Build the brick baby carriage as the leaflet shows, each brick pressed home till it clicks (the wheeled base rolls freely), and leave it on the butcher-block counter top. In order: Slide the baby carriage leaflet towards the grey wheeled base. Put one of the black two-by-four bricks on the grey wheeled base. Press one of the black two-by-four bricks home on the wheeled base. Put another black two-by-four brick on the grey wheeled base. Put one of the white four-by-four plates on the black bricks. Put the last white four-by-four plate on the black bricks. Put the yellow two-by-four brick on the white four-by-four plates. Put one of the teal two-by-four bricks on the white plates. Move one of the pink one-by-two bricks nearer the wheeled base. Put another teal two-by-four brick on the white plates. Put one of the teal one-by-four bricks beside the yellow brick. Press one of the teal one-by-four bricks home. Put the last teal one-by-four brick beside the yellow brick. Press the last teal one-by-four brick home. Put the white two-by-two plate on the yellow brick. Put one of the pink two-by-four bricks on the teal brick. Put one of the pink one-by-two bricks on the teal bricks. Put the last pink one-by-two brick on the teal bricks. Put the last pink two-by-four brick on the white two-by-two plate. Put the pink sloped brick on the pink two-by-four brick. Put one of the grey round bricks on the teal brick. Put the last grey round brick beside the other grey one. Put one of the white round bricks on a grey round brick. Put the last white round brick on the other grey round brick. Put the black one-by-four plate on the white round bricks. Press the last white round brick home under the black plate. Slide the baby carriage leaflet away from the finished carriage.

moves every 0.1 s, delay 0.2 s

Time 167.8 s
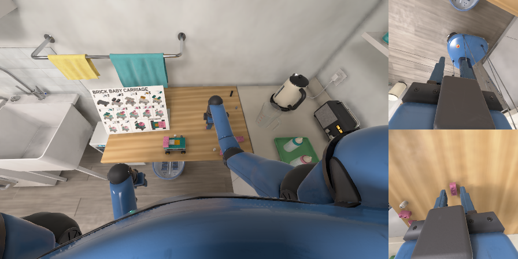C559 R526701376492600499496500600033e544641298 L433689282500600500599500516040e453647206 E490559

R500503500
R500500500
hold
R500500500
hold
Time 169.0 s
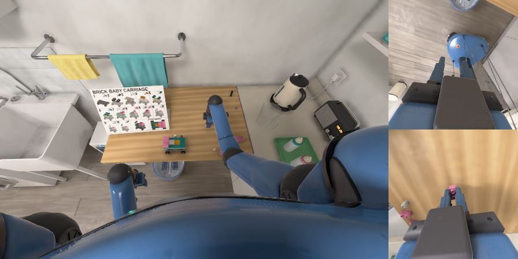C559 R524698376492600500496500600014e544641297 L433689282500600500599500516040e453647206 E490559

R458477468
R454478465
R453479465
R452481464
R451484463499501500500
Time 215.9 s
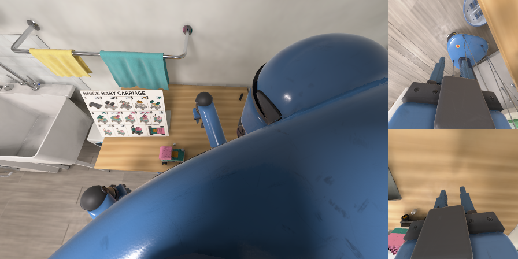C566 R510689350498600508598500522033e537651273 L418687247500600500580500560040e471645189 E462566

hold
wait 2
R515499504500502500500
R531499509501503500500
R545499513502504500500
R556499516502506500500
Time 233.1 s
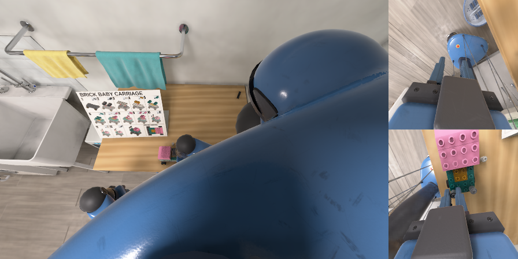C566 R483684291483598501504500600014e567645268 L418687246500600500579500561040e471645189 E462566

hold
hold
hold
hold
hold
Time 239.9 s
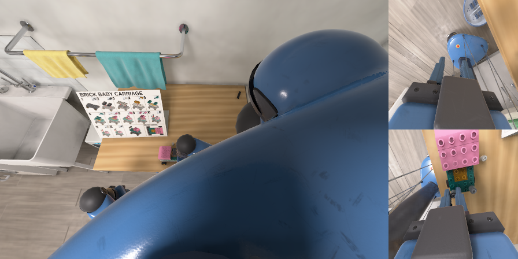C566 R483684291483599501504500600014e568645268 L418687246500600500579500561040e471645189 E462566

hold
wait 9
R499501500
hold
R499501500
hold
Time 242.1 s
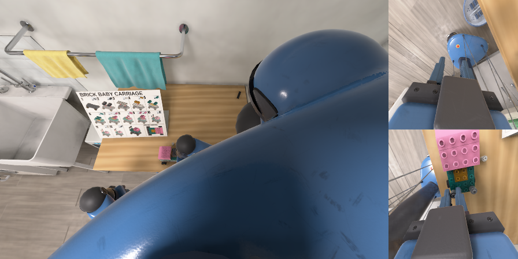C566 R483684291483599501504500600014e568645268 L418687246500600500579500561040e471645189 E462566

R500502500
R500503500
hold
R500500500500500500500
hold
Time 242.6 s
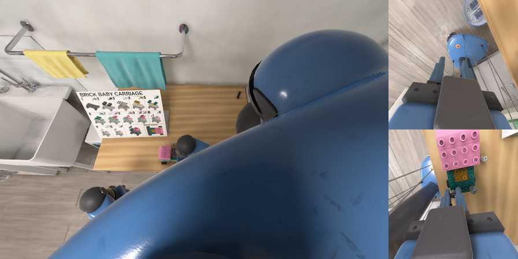C566 R483684291482598501504500600014e568644268 L418687246500600500579500561040e471645189 E462566

hold
hold
hold
hold
R500499500
R500498500
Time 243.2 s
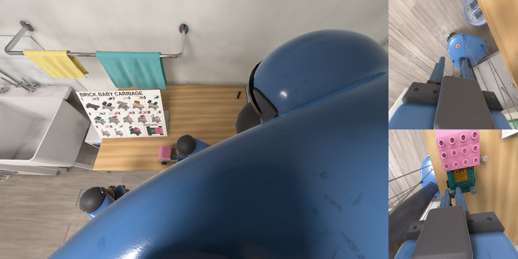C566 R483684291483598501504500600014e568644268 L418687246500600500579500561040e471645189 E462566

hold
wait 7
R500500500500499500500
R500501500
hold
R500501500
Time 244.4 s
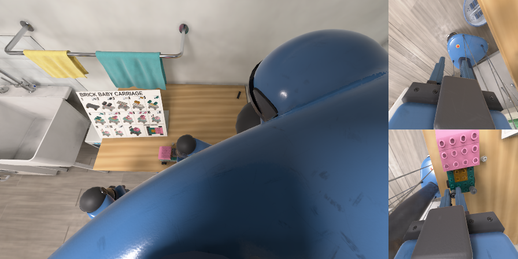C566 R483684291483598501504500600014e568645268 L418687246500600500579500561040e471645189 E462566

R500501500
R500501500
R500501500
R500502500
hold
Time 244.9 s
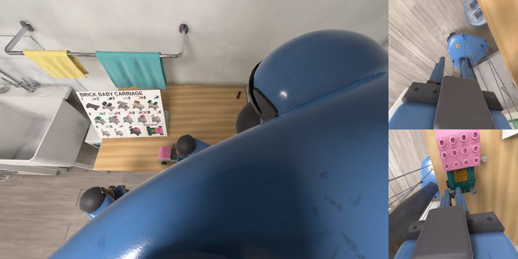C566 R483684291482598501504500600014e568644268 L418687246500600500579500561040e471645189 E462566

R500503500
hold
R500503500500500499500
R500503500
R500500500500500500500
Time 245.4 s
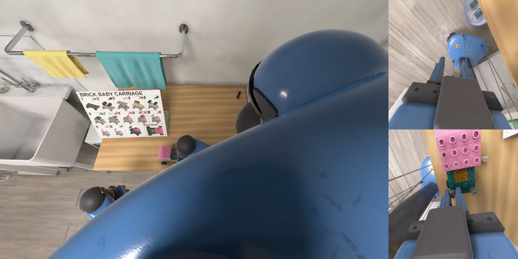C566 R483685291483598501504500600014e568644268 L418687246500600500579500561040e471645189 E462566

hold
hold
hold
hold
hold
hold
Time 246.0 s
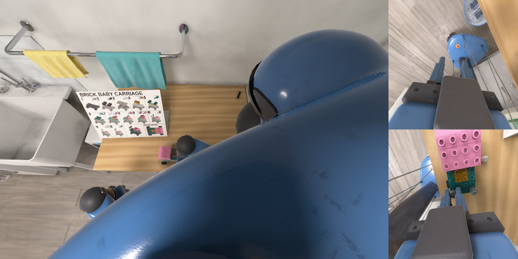C566 R483685291483599501504500600014e568645268 L418687246500600500579500561040e471645189 E462566

R500500500500500500514
R500500500500500500510
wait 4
R500498500
R500490500
R500482500500500500509
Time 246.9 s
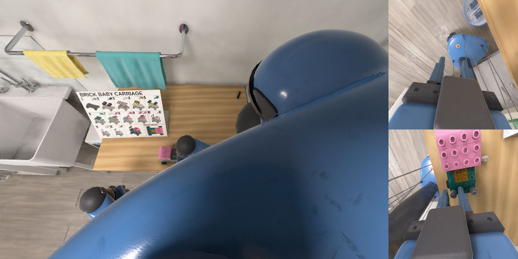C566 R483685291483599501504500600024e568645268 L418687246500600500579500561040e471645189 E462566

R498480503500496500500
R495483507500490500500
R492488513500481500500
R489493518500473500500
R486495522503468503500
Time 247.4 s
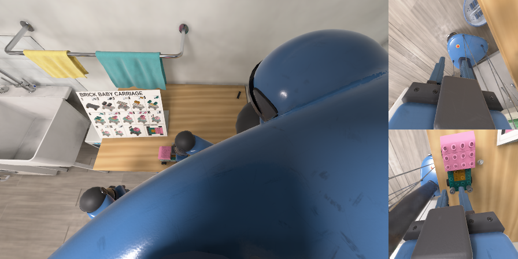C566 R482677293483598500496499600033e563646268 L418687246500600500579500561040e471645189 E462566

R484496524506466506500
R485500524507465506500
R487505524506466503500
R489517522503469499500
R490529519500471495500
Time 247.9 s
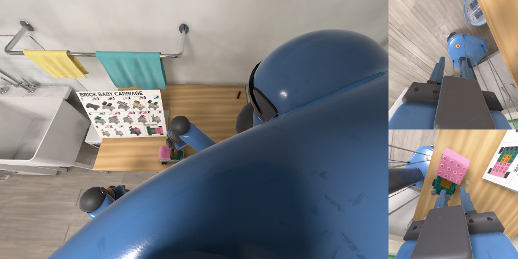C566 R475675304478597495441491580033e550649269 L418687246500600500579500561040e472645189 E462566

R491537517498473492500
R493538515497475492500
R495531510498483496500
R498521505500492499500
R501510502
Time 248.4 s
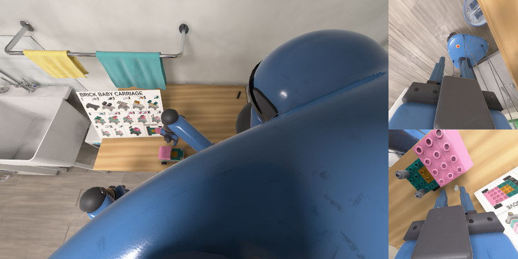C566 R470691315493598484407499537033e536651277 L418687246500600500579500561040e472645189 E462566

R501503500
hold
hold
hold
R499507501
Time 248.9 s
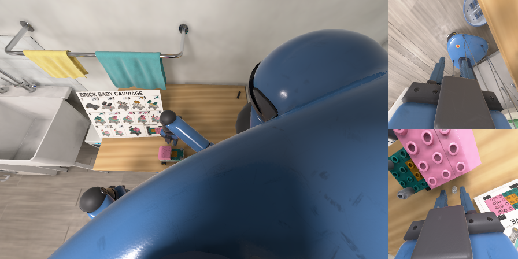C566 R469697317495599484405500530033e535651278 L418687246500600500579500561040e471645189 E462566

R499514501
R500516500
R500514500500500500467
R500509500
hold
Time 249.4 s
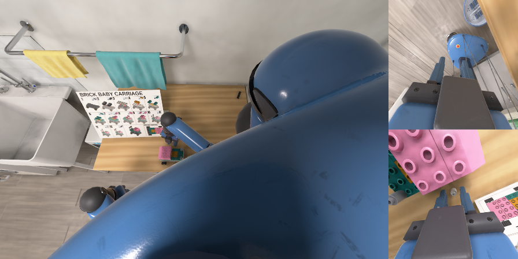C566 R469702317495599484405500530033e535651278 L418687246500600500579500561040e471645189 E462566

hold
R500500500
hold
hold
hold
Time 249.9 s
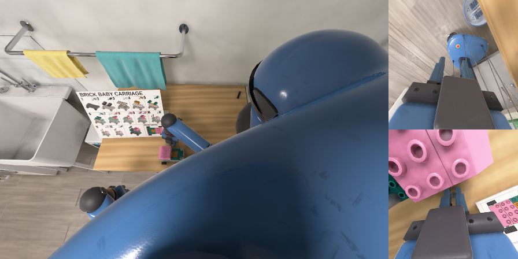C566 R469704317495599484405500530014e535651278 L418687246500600500579500561040e471645189 E462566

hold
R500486499
R501473499500502500500
R504469496500510500500
R508470493500519500500
R511469489500528500500
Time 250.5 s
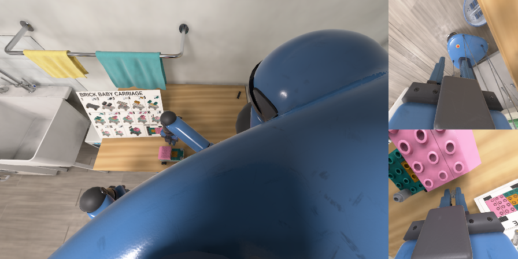C566 R469696316494599484406500533014e535651278 L418687246500600500579500561040e471645189 E462566

R513468487500535501500
R514471487500538501500
R515475486500538501500
R515482486499538500500
R515489487498537499500
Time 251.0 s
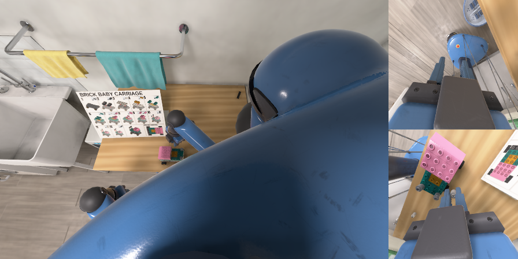C566 R476680310485598491442498581014e543650272 L418687246500600500579500561040e471645189 E462566

R513494489498533499500
R511496491499527499500
R507502494500518500500
R504509497500510500500
R502507498
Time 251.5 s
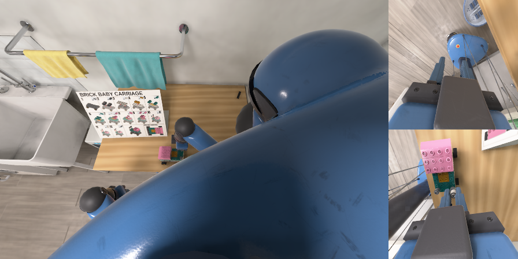C566 R483675304483599500499500600014e555648266 L418687246500600500579500561040e471645189 E462566

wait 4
R500500500
hold
hold
hold
R500501500
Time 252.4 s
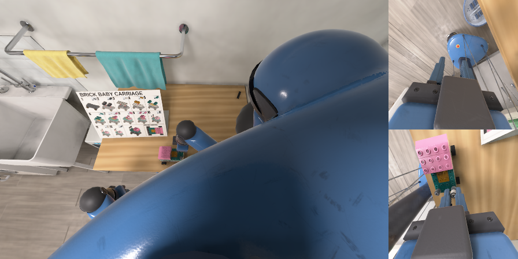C566 R484677303483599500504500600014e558647264 L418687246500600500579500561040e471645189 E462566

R500502500
R500503500
R500503500500501499500
R500502500
hold
R500501500
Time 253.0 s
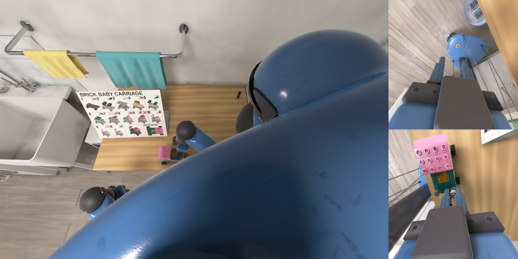C566 R484679303484599501505500600014e558647264 L418687246500600500579500561040e471645189 E462566

R500501500
R500501500
R500502500
R500502500499500500500
R500502500
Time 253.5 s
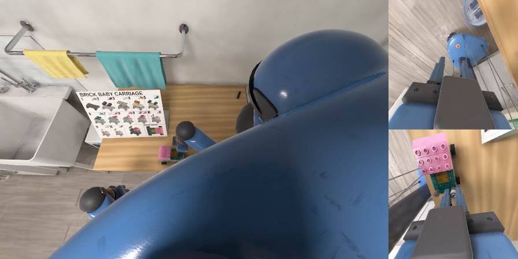C566 R483679303484599501505500600014e558647264 L418687246500600500579500561040e471645189 E462566

R500502500
R500503500
R500503500500500499500
R500503500
R500504500
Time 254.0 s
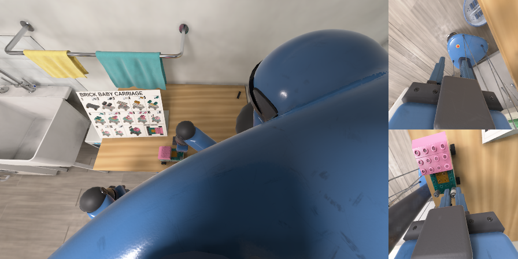C566 R483680303484599500505501600014e558647264 L418687246500600500579500561040e471645189 E462566

hold
R500500500
hold
R500500500
hold
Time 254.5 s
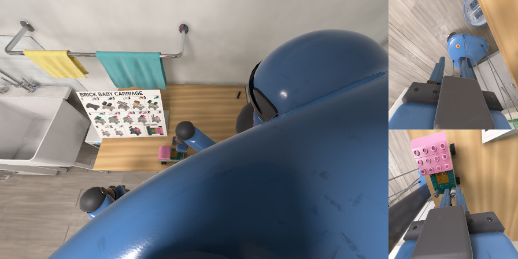C566 R483680303484599500505501600014e557647265 L418687246500600500579500561040e471645189 E462566

hold
hold
hold
hold
hold
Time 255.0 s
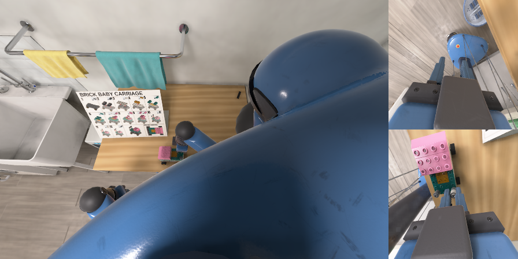C566 R483680303485599500505501600014e557647265 L418687246500600500579500561040e471645189 E462566

hold
R500500500500500500515
R501500500500500500510
hold
R500500500
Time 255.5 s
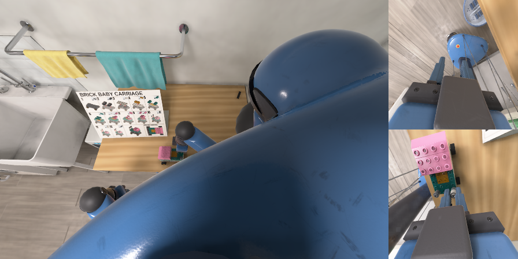C566 R483680303485599500505501600014e558647265 L418687246500600500579500561040e471645189 E462566

R500499500
R500490500
R500482500500500500509
R504483499500505500500
R510488498500511500500
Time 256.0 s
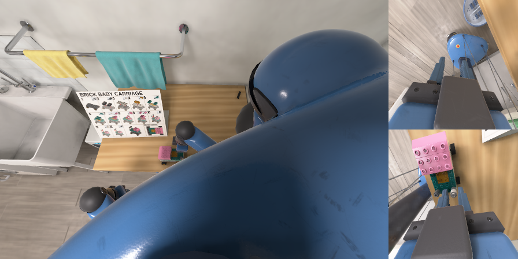C566 R484678303485599500505501600024e557647265 L418687246500600500579500561040e471645189 E462566

R519496497500520500500
R526504497500529500500
R529509497500535500500
R530511497500539500500
R528511497500540500500
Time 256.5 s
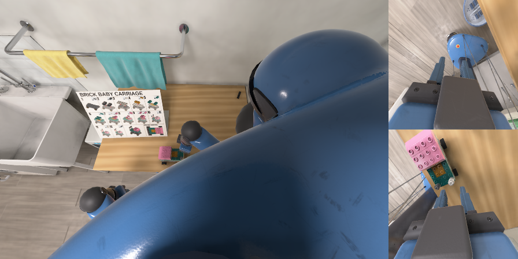C566 R491674302485599504534501594033e564645260 L418687246500600500579500561040e472645189 E462566

R526511498501540500500
R525512498501541500500
R524512497500541500500
R524512496500540500500
R524512494500540500500
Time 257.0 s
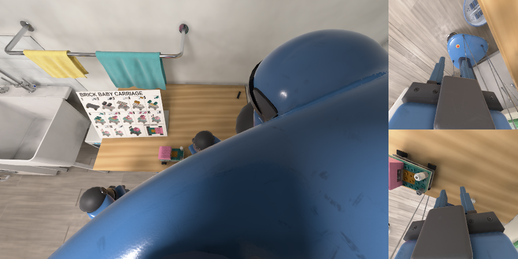C566 R507680300493599514590501544033e579636252 L418687246500600500579500561040e471645189 E462566

R525513492500541500500
R525513491501541500500
R525512489501540499500
R526512487500540500500
R524512487500536500500
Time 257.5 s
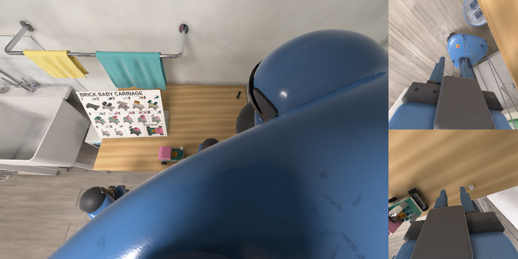C566 R520687297505599516595501468033e588629250 L418687246500600500579500561040e471645189 E462566

R520511487500531500500
R514512490500521500500
R508513495500512500500
R504509498
R501503499500502500500
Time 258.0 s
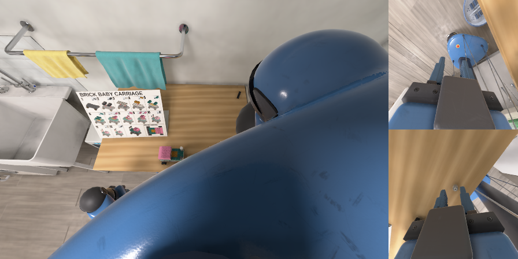C566 R532694290513599510559501419033e594623247 L418687246500600500579500561040e471645189 E462566

hold
hold
hold
R498507500
R497514500
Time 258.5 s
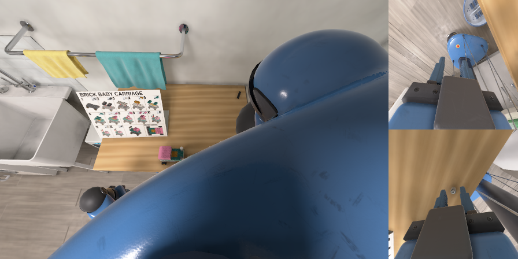C566 R533697289514599510554501416033e594623246 L418687246500600500579500561040e471645189 E462566

R498516500499499500500
R499514500499499500467
R499509500
R500504500
hold
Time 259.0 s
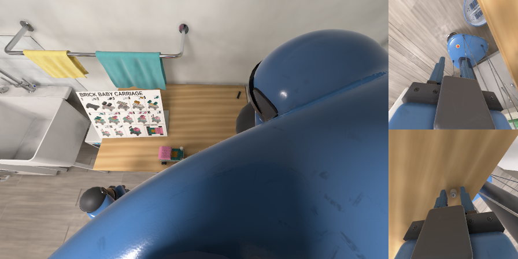C566 R532704289514599509555500416033e592625248 L418687246500600500579500561040e471645189 E462566

hold
hold
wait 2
R499486500
R497473501500499500500
R488471506500493500500
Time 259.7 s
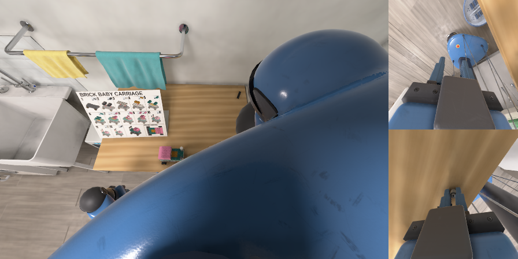C566 R532704289514599509555500416014e592625248 L418687246500600500579500561040e471645189 E462566

R478475511500484499500
R467476515500474499500
R460477516500466500500
R461480512500462500500
R465483508500461500500
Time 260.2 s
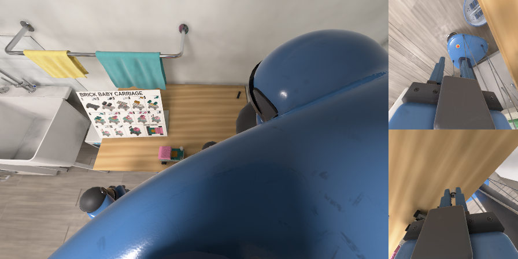C566 R520689295511599513578500437014e586633257 L418687246500600500579500561040e471645189 E462566

R470485504500461500500
R473487501500461500500
R475489499500461501500
R477490498500461501500
R478491497500461500500
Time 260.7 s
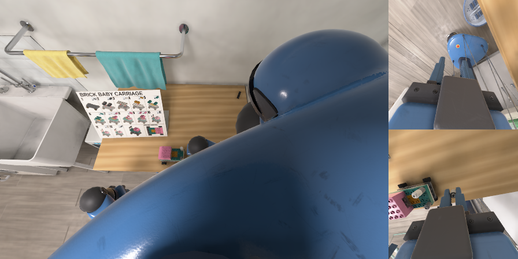C566 R504680298500599517600500500014e578639264 L418687246500600500579500561040e471645189 E462566

R479492495500461500500
R480493494500460500500
R481493493500460500500
R483496492500461500500
R485498492500462500500
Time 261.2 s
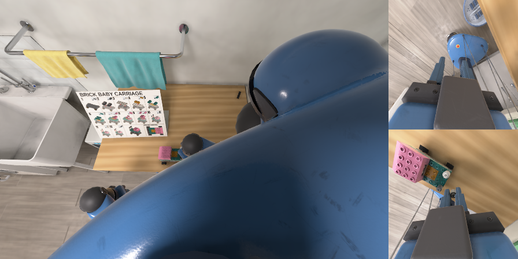C566 R491675295487599511567500574014e570644267 L418687246500600500579500561040e471645189 E462566

R487499492500466500500
R489500493499472500500
R493506495499480500500
R496510498500489500500
R499507499
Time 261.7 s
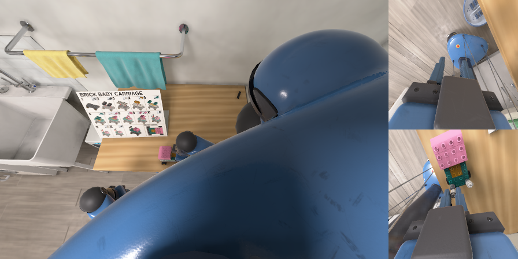C566 R484675292483599502514500599014e565646269 L418687246500600500579500561040e471645189 E462566

R501502499500499500500
hold
R500500501
hold
R499500500
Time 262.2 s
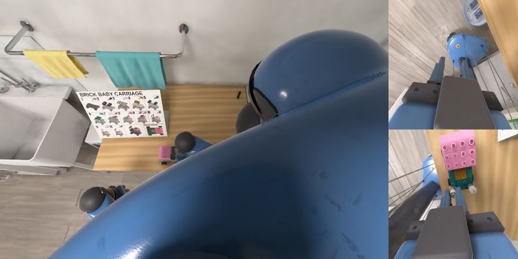C566 R483677291483599500504501600014e565646269 L418687246500600500579500561040e471645189 E462566

hold
hold
hold
R501502500
R502504500500500499500
R502503500
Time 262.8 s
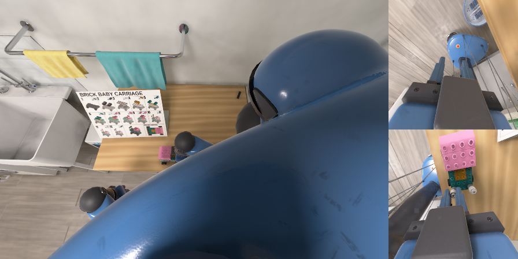C566 R483678291483599500504501600014e565646269 L418687246500600500579500561040e471645189 E462566

hold
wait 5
R500500500
R500501500
hold
R500501500
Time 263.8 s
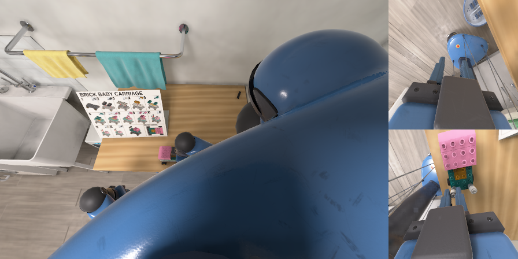C566 R483679291484599500504501600014e565646268 L418687246500600500579500561040e471645189 E462566

R500502500500500499500
hold
R500501500
R500502500
R500503500
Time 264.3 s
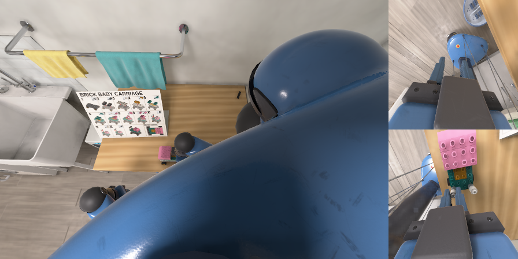C566 R483679291485599500504500600014e565646269 L418687246500600500579500561040e471645189 E462566

hold
R500503500
R500504500
hold
R501503500499500499500
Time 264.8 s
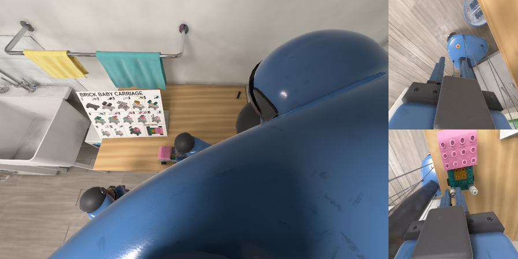C566 R483680291485599500504500600014e565646269 L418687246500600500579500561040e471645189 E462566

hold
hold
R501502500
R501500500500500499514
R500500500500500499510
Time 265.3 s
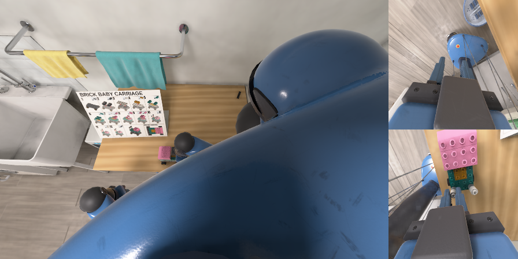C566 R483680291485599500504501600014e565646269 L418687246500600500579500561040e471645189 E462566

hold
hold
hold
hold
R501498500
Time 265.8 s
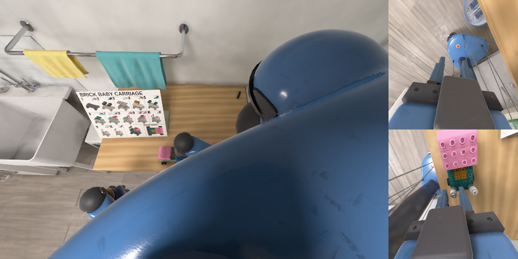C566 R483680291486599500504501600024e564646269 L418687246500600500579500561040e471645189 E462566

R501490500
R501482501500500500540
R502481506500501500540
R506486514500502500540
R513495528500503499540
